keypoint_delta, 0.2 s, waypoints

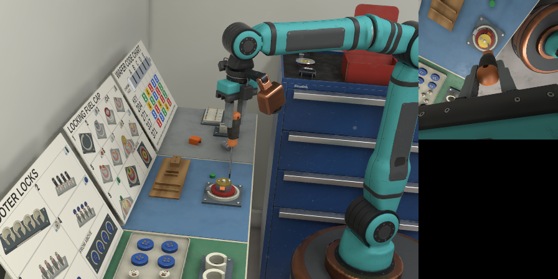R 101 589 1431, -1 100 1, 76 0 65, 31. Camera 1627, 2 41 91, 100 -5 0

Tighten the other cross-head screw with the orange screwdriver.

R501508500502500510494501489
